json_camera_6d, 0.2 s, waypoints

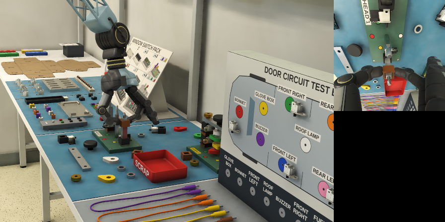R -135 39 1536, 13 99 10, 93 -15 34, 23, tips 0 -26 157, 30 106 172, 0 20 160, -30 94 176. Base. Camera 564, 4 -96 -28
{"arm": {"position": [-0.135, 0.039, 1.536], "rotation": [-0.348, -0.046, 0.936, 0.928, -0.154, 0.338], "gripper": 0.023, "thumb": [0.000, -0.026, 0.157], "index": [0.030, 0.106, 0.172], "middle": [0.000, 0.020, 0.160], "ring": [-0.030, 0.094, 0.176]}, "base": [0.000, 0.000, 0.000]}

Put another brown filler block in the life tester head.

{"arm": {"position": [-0.137, 0.069, 1.545], "rotation": [-0.348, -0.047, 0.936, 0.928, -0.155, 0.338], "gripper": 0.008, "thumb": [0.000, -0.020, 0.154], "index": [0.030, 0.108, 0.171], "middle": [0.000, 0.010, 0.155], "ring": [-0.030, 0.094, 0.176]}, "base": [0.000, 0.000, 0.000]}
